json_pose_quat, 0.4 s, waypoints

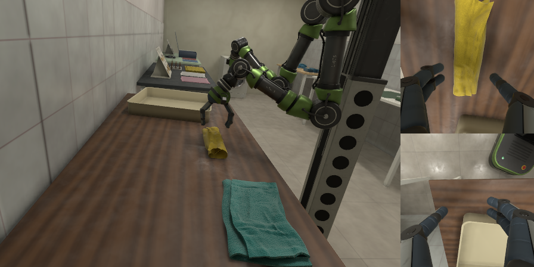R 471 -426 992, 0 0 -100, -43 90 0, 72, tips 0 -45 145, 12 44 147, -12 44 146. L 416 223 916, 0 0 -100, 94 34 0, 84, tips 0 51 145, 12 -50 146, -12 -50 147. Base. Camera 245 1175 1249, 22 -90 -37, -96 -28 10
{"right": {"position": [0.471, -0.426, 0.992], "rotation": [0.001, 0.218, -0.976, 0.000], "gripper": 0.072, "thumb": [0.000, -0.045, 0.145], "index": [0.012, 0.044, 0.147], "middle": [-0.012, 0.044, 0.146]}, "left": {"position": [0.416, 0.223, 0.916], "rotation": [0.003, -0.573, -0.819, 0.000], "gripper": 0.084, "thumb": [0.000, 0.051, 0.145], "index": [0.012, -0.050, 0.146], "middle": [-0.012, -0.050, 0.147]}, "base": [0.000, 0.000, 0.000]}

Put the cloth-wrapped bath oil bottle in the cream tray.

{"right": {"position": [0.471, -0.423, 0.993], "rotation": [0.001, 0.218, -0.976, 0.003], "gripper": 0.073, "thumb": [0.000, -0.046, 0.145], "index": [0.012, 0.045, 0.147], "middle": [-0.012, 0.045, 0.146]}, "left": {"position": [0.416, 0.226, 0.916], "rotation": [0.001, -0.573, -0.819, 0.001], "thumb": [0.000, 0.051, 0.146], "index": [0.012, -0.051, 0.147], "middle": [-0.012, -0.050, 0.146]}, "base": [-0.001, 0.001, 0.002]}
